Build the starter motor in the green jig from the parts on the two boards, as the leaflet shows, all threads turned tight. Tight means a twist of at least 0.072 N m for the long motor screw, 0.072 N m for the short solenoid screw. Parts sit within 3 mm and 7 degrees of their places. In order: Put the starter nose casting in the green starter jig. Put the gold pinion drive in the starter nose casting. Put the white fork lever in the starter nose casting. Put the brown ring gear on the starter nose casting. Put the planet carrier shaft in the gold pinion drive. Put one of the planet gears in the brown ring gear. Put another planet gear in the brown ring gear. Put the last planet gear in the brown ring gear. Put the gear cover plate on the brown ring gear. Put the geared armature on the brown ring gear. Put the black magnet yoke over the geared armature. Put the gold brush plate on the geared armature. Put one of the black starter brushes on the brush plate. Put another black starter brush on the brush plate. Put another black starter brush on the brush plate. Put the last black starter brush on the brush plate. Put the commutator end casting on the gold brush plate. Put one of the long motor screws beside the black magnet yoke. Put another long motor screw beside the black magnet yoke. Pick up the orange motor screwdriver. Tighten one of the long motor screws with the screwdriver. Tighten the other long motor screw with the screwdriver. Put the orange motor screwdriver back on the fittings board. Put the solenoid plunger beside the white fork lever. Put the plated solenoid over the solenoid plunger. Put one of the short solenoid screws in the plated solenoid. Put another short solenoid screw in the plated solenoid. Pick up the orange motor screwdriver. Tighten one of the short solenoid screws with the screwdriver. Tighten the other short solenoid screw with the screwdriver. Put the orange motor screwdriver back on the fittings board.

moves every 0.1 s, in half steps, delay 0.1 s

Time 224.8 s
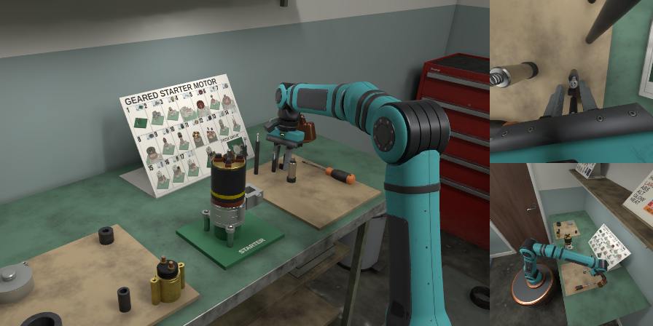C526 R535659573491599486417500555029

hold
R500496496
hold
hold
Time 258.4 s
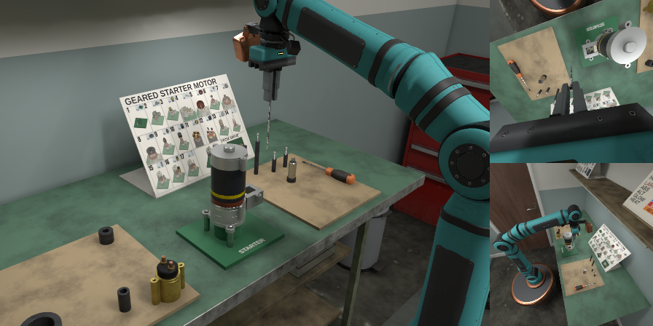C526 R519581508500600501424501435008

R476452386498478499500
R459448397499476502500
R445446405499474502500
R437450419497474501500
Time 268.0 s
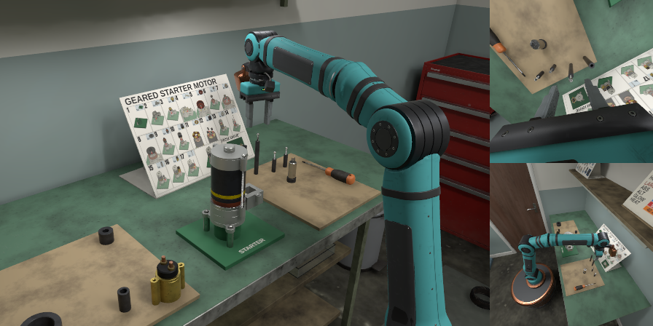C526 R515619565500600500412500452050

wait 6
R502504497500500500473
R504514497
R503528499501500498500
R503536499
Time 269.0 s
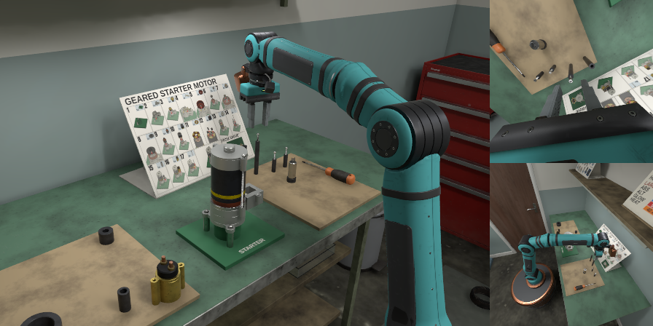C526 R515620565500600500412500452026

R501534498
R502522497
R502510497
hold
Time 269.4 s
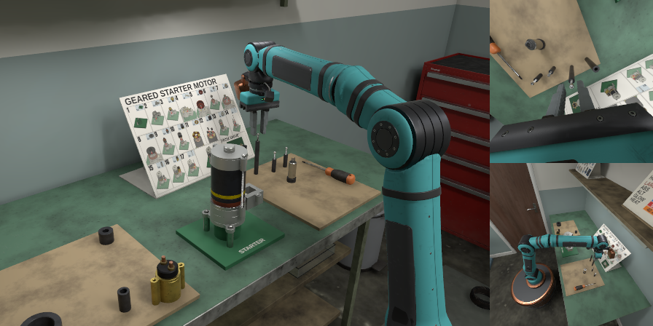C526 R516627565501600500412500452023

R499498497
R499496497500500500477
hold
hold
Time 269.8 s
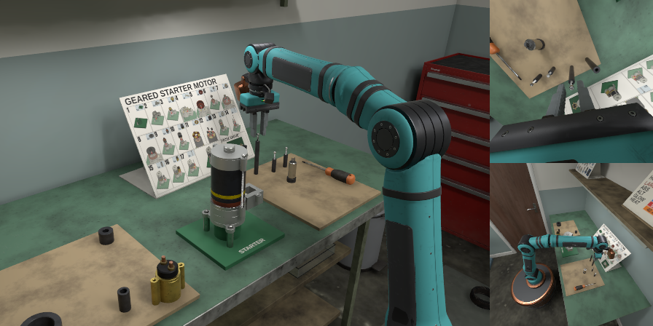C526 R515627565500600500412500452014

hold
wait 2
R499486497
R499470497
R502442497
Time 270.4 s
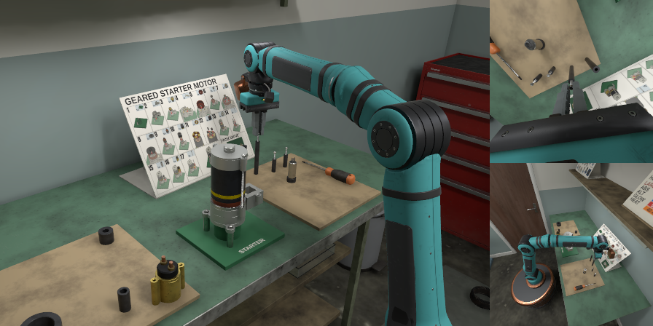C526 R515626565501600500412500452008

R502420497
R502404497
R499402497
R499410497
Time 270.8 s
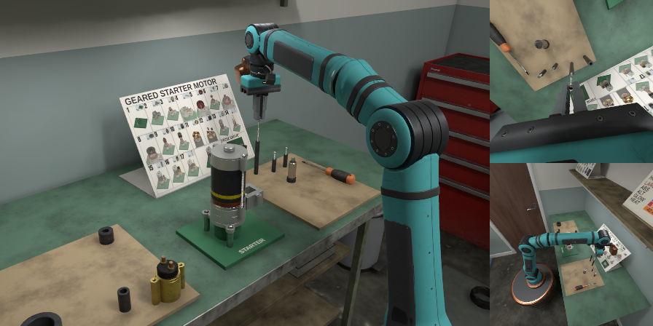C526 R516612565500600500412500452008

R499422497
R502440497
R504456493
R512466482500498500500
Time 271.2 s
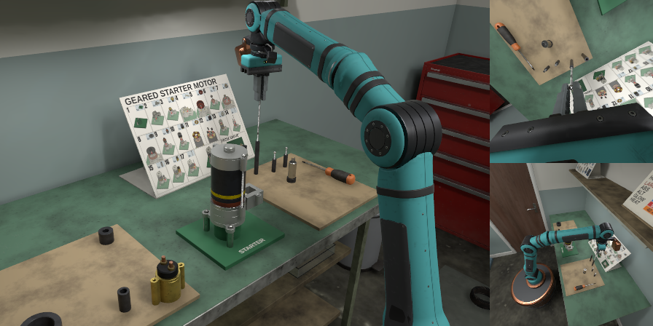C526 R516598565500600500412500452008

R520468463500496500500
R522462432500492500500
R517458407500490500500
R509458388500488500500
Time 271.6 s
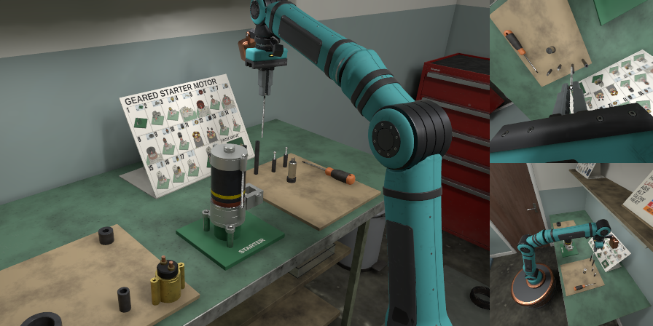C526 R519592557500600500414500449008

R506462382500488500500
R502462380500488500500
R499462378500488500500
R492460379499488502500
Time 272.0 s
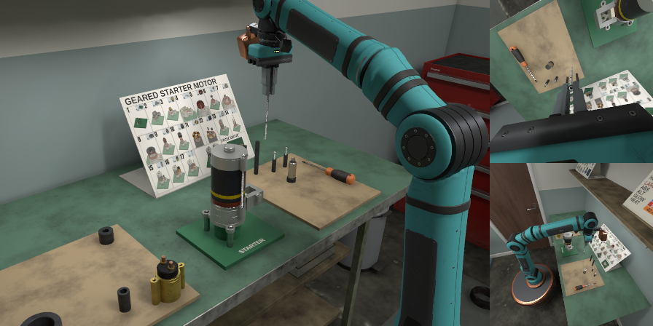C526 R520585535501600500418501442008

R484458381499486502500
R472456386500484500500
R459454393500480500500
R442452402498478499500
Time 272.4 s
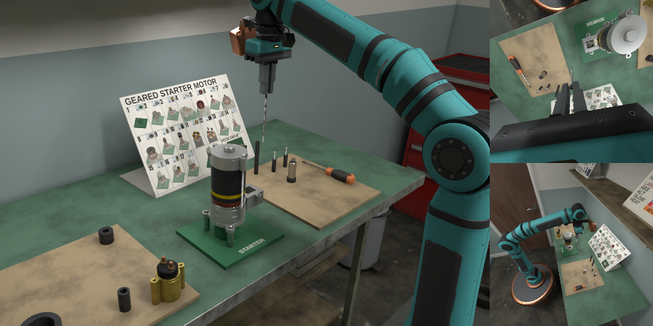C526 R516578514501600501424501435008

R428450412497476501500
R413450427497476501500
R404452438499474502500
R407456449499474502500
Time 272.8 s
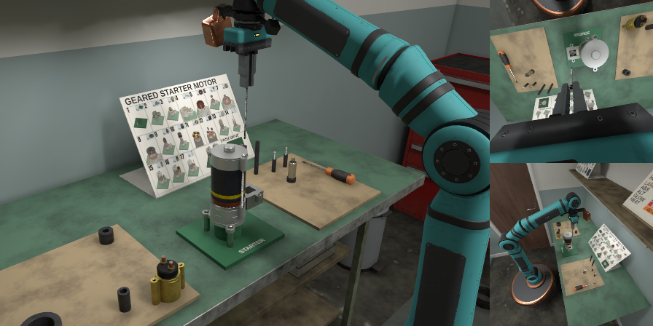C526 R502569498501600500435501424008

R418464454499476502500
R441478467499484502500
R462492479497490501500
R483500490
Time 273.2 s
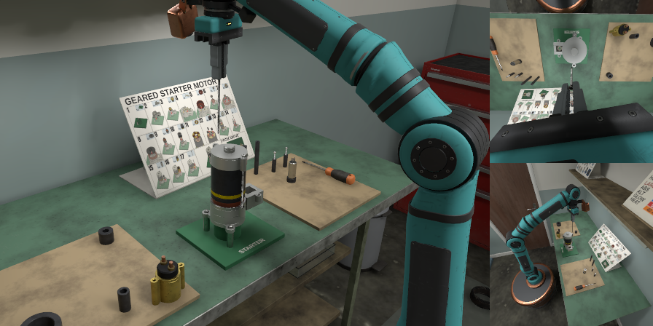C526 R488564491500600500446501416008

R495500497500498500500
hold
R501498498
hold
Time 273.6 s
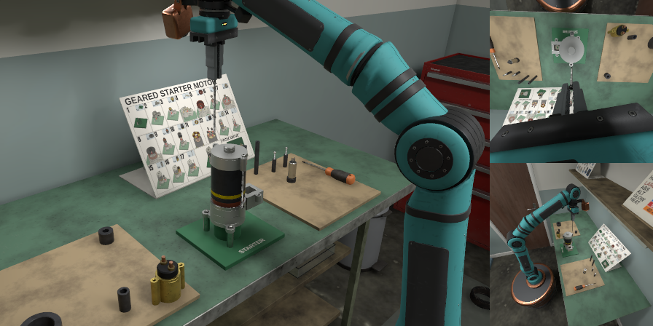C526 R487564490500600500448500415008

hold
R503498499
R504498500
R506498501
hold
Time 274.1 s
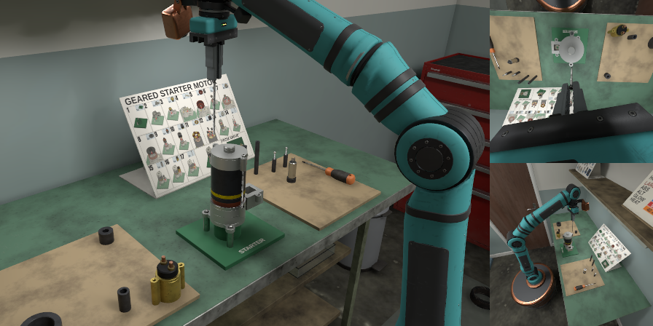C526 R486564490500600500448500415008

hold
hold
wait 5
R504502497
R505508496498500499500
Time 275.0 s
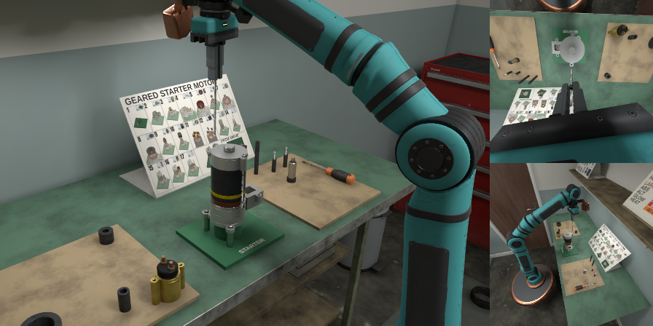C526 R487564490500600500448500415008

R506518494
R505528496
R504528497
R503520499
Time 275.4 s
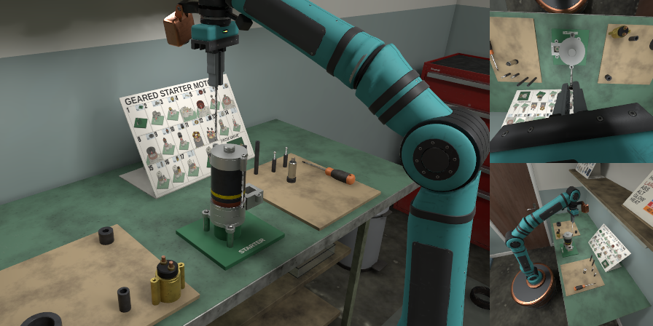C526 R487569490501600499448500415008

R503514499
R503510499
R501506498
R501502498
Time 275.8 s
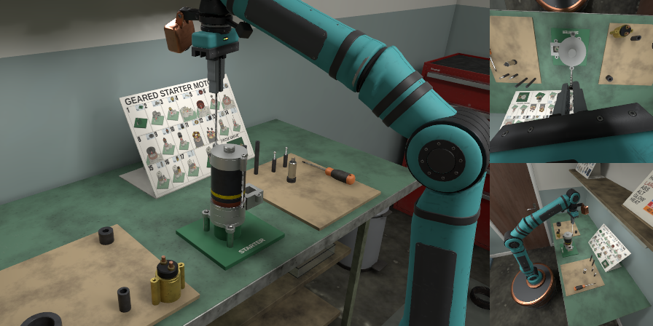C526 R488572490501600499448500415008

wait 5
R501498498
hold
hold
R501510498
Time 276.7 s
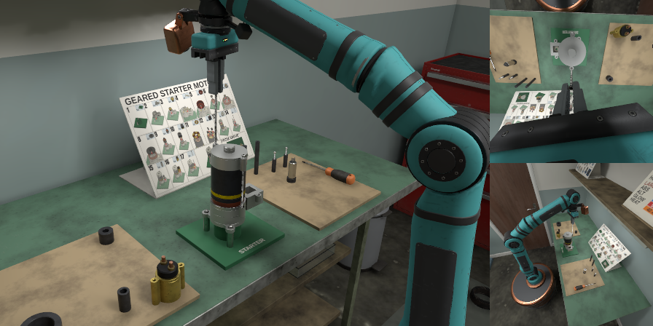C526 R487572490501600499448500415008

R502522497
R502538497
R504550497
R503556499
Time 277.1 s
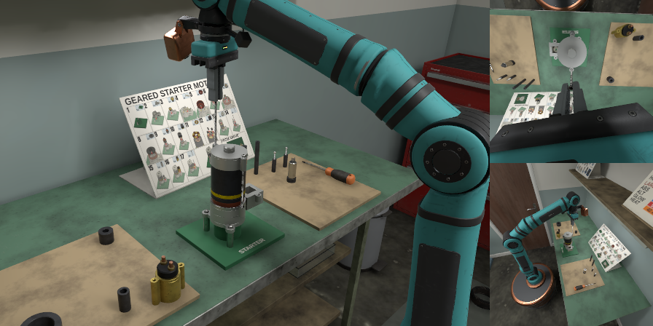C526 R487577490501600499448500415008

R503558499
R501556498
R501556498
R501556498
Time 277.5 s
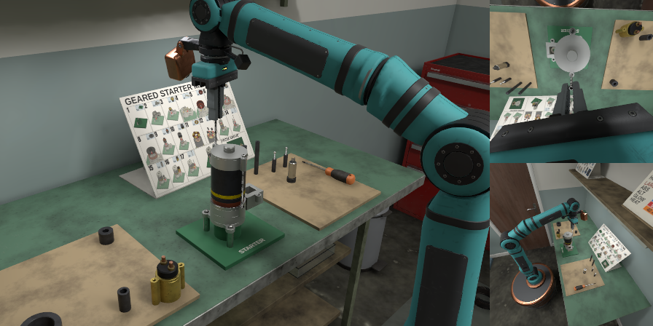C526 R487589490501600499448500415008

R503556499
R503550499
R503542499
R501530498
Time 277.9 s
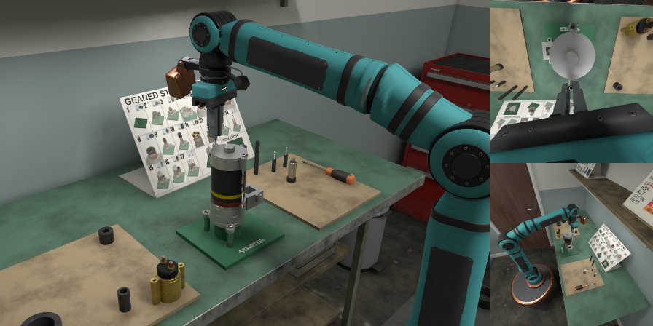C526 R487599490501600499448500415008

R501520498
R501508498
hold
hold
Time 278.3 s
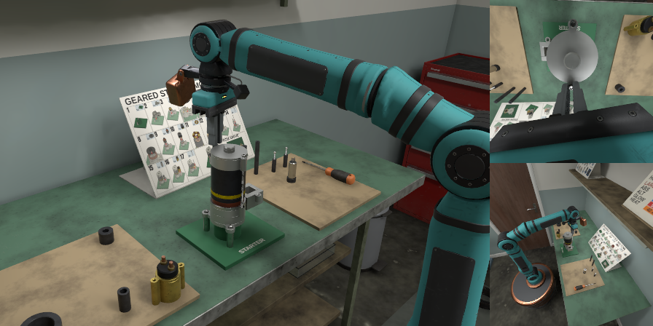C526 R487603490501600499448500415008

R501498498500500500510
R501498498500500500509
hold
R503498499
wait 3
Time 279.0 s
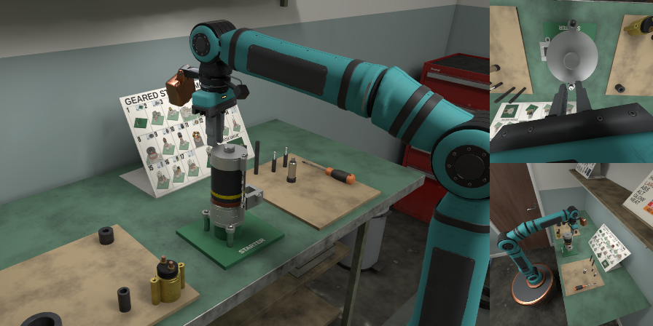C526 R487603490501600499448500415017

R501486498
R503472499
R513454505
R528448515
R552464531503504504500
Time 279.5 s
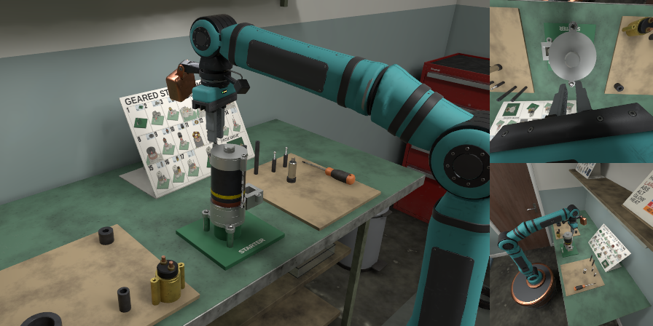C526 R488599490501600499448500415017

R572492547507506508500
R590520557509508509500
R597536560509508509535
R596546562507510508500
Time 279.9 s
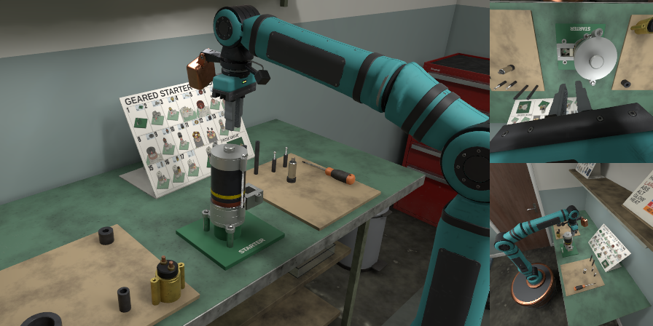C526 R499596498497600502445500417017

R598550563507510508500
R598552563507508508500
R599550561509508509500
R598550563509508509500
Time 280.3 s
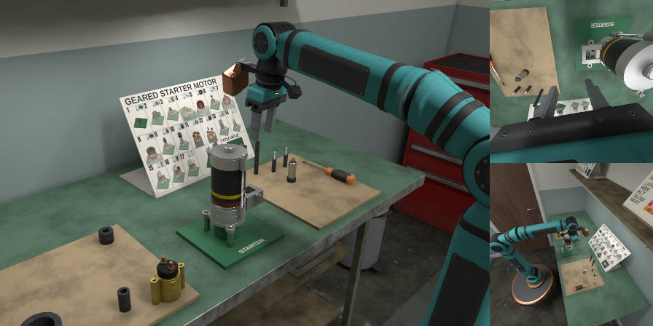C526 R517605510491599506440500420052

R598550563510508508500
R598550563508508507500
R598550563508508507500
R598550563508506507500
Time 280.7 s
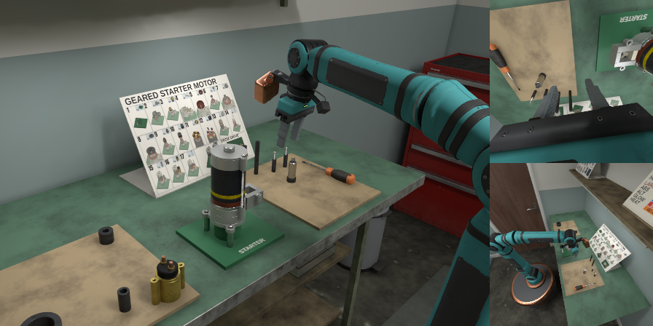C526 R535615522486598511436499423052

R598550563510506508500
R599550561508506507500
R599550561509506505500
R598550563509506505500
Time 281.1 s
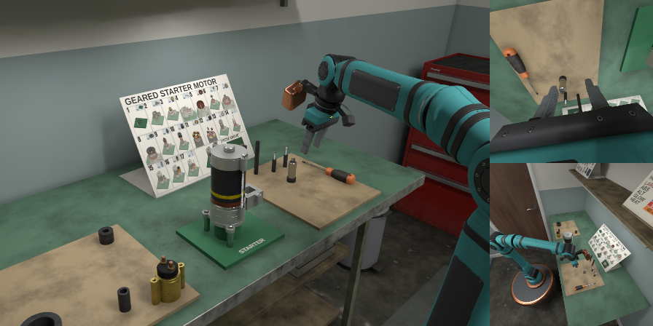C526 R553624534481597516433499426052

R598552563508506507500
R598552563508508507500
R595554559508508507500
R583560553509506505500
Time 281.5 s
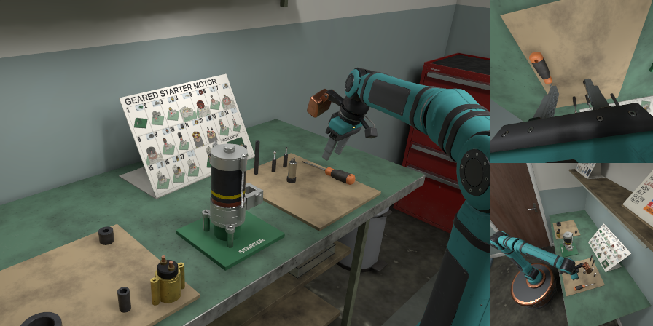C526 R571634546477595521430499429052

R568564542509506505500
R541556525507504504500
R521542512503504502500
R506524501
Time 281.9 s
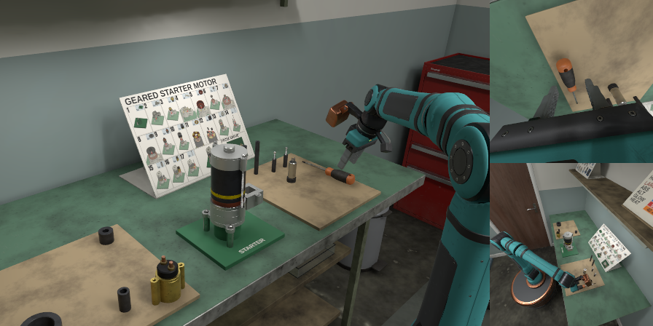C526 R584646555474593526427499431052

hold
hold
R501496498
hold
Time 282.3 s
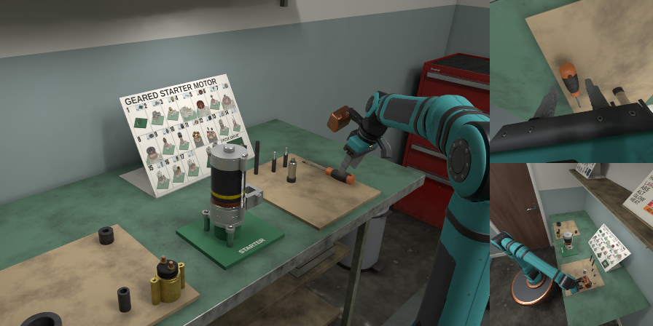C526 R585649555474593527427499432052

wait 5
R501500498508500507500
R498504499516500513500
R498510499522500522500
R496514500528500527500
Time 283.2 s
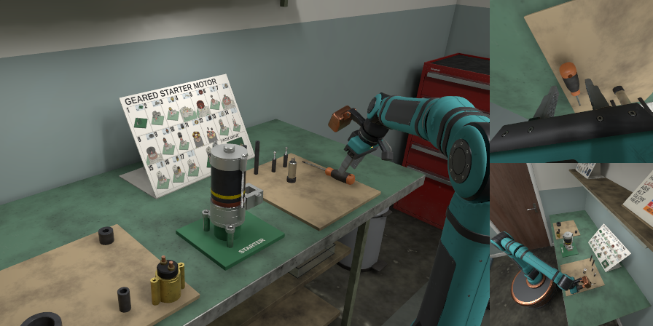C526 R585649555471591531427500432052

R497516501534500530500
R500514500534500530500
R502518501527500522500
R503522499516500513500
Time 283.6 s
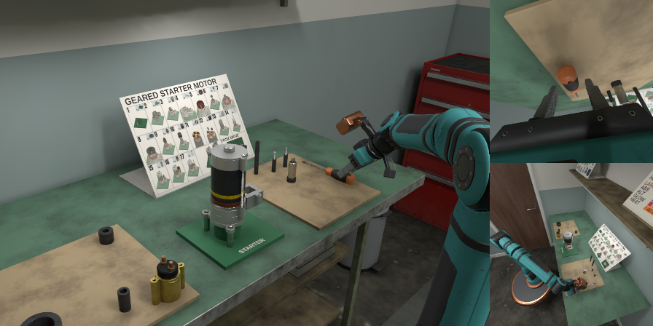C526 R584652556456576547427500432052

R501524498
R499520497502500501460
R497512496500500500460
R499504497500500500460
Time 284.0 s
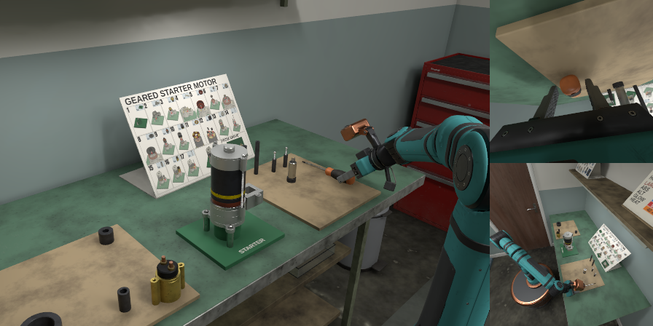C526 R584657556451570552427500432046

R499500497500500500490
R501500498500500500490
R499500497500500500490
hold
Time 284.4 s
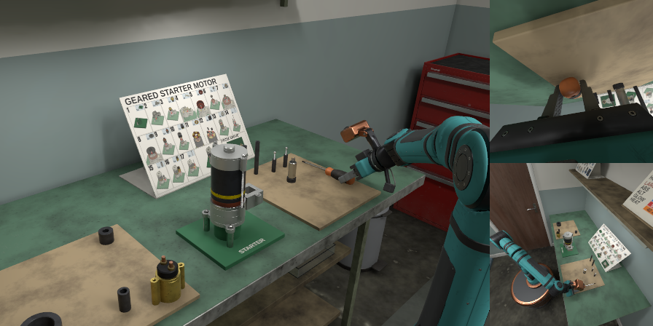C526 R584658556451570552427500432032

hold
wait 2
R501476498492500493500
R500452500486498488500
R499430502478498478500
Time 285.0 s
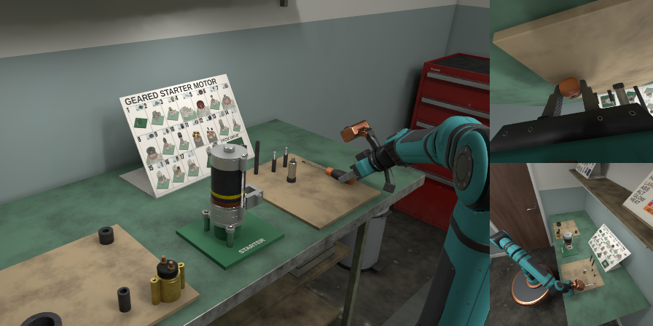C526 R584657556452571551427500432032

R501424503472496473500
R503418504467494465500
R508414507462492461500
R509410509460490457500
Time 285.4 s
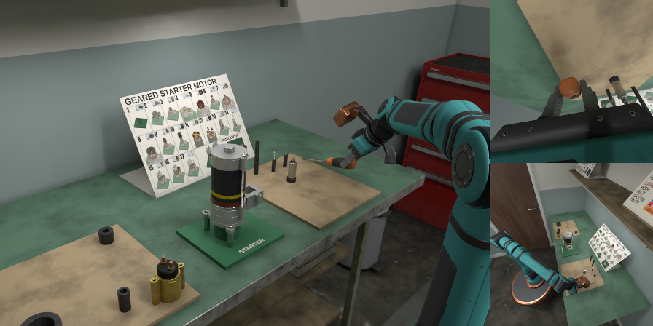C526 R584644557464586536429500430032

R509410512457488453500
R508416514455484450500
R506422515456478448500
R502432513457474446500
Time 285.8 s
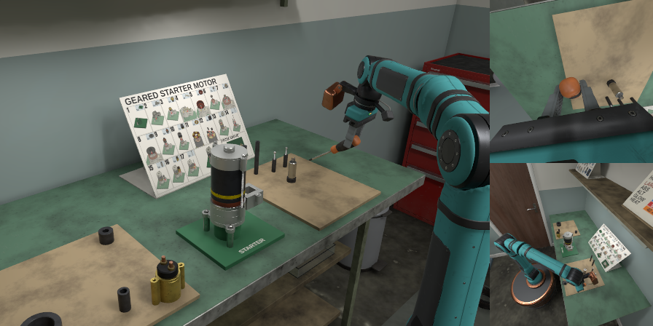C526 R586628559490599509435501424032

R498440508459472445500
R494452503464470446500
R489464499470470447500
R486476492475470450500
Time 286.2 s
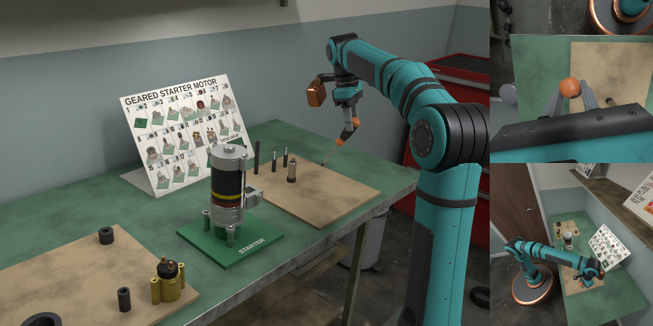C526 R586617562526596485449501414032

R484488487479472456500
R485500485484474464500
R487510486489480471500
R491512491494488483500
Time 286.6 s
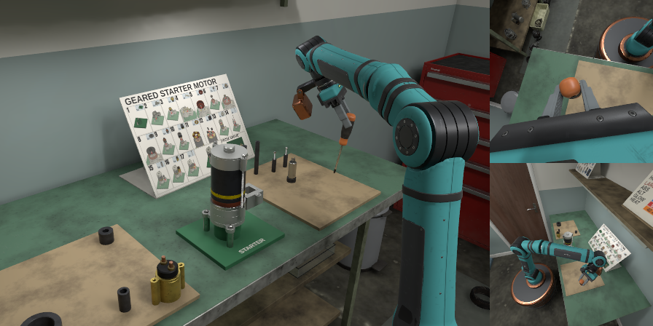C526 R583615560555581480466501406032

R497512494
R502510497
R502508497
hold
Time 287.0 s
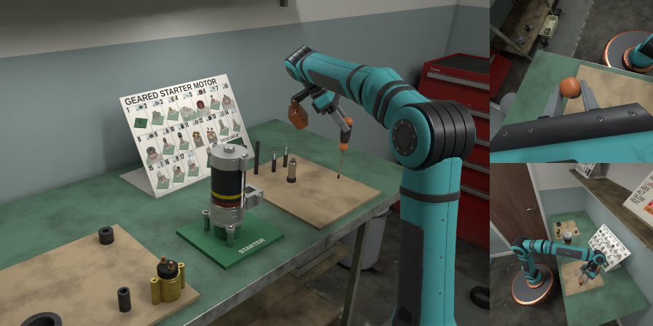C526 R582617559562576481471500404032

hold
hold
R501504498503500511508
R501506498507500524500
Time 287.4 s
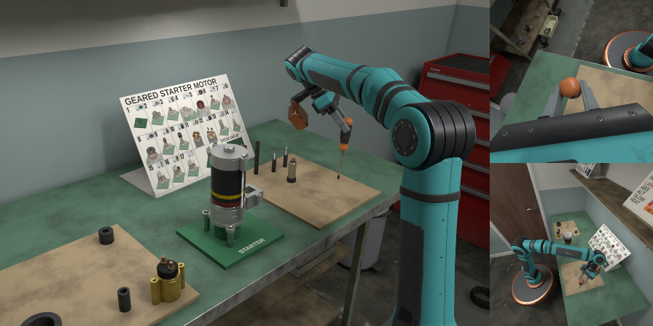C526 R582617559563576481471500404032

R500508500511500538500
R498508499514500544508
R496510500516500550500
R497508498517500553500
